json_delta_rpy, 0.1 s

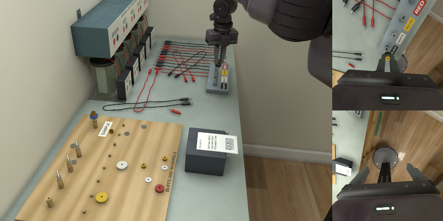R 300 -69 323, 0 0 -100, 0 -100 0, 110. L 563 110 136, 0 -1 -100, -11 -99 1, 12. Base. Camera -377 631 635, 78 -25 -58, -30 -95 1

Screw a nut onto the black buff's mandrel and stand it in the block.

{"left": {"position": {"x": -0.1, "y": 0.8, "z": -1.4}, "grip": 0.00}}
